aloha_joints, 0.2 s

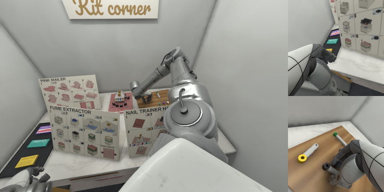R joints 67 80 -109 104 67 -77 162, 486 -605 25, 0 0 -100, -41 -91 0, 27, tips 15 29 134, 26 72 136, 7 72 136, -11 43 72. L joints 13 9 -33 138 -9 -114 34, 469 134 133, 0 0 -100, -100 0 0, 104, tips 9 10 133, 25 -112 135, 6 -113 135, -11 -113 131. Torso joints 793. Base. Head -53 41. Camera 106 -69 659, 45 -60 -66, -80 -61 0
[0.229, 0.156, -0.584, 2.416, -0.153, -1.991, 0.590, 1.00, 0.009, 0.010, 0.133, 0.025, -0.112, 0.135, 0.006, -0.113, 0.135, -0.011, -0.113, 0.131, 1.165, 1.395, -1.908, 1.807, 1.165, -1.346, 2.834, 0.26, 0.015, 0.029, 0.134, 0.026, 0.072, 0.136, 0.007, 0.072, 0.136, -0.011, 0.043, 0.072, 0.793, 0.000, 0.000, 0.000, -0.919, 0.720]

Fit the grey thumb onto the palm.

[0.229, 0.156, -0.584, 2.415, -0.153, -1.991, 0.590, 1.00, 0.009, 0.010, 0.133, 0.025, -0.112, 0.135, 0.006, -0.113, 0.135, -0.011, -0.113, 0.131, 1.163, 1.393, -1.908, 1.804, 1.165, -1.348, 2.833, 0.25, 0.015, 0.031, 0.134, 0.026, 0.070, 0.136, 0.007, 0.071, 0.136, -0.011, 0.043, 0.072, 0.793, 0.000, 0.000, 0.000, -0.917, 0.721]
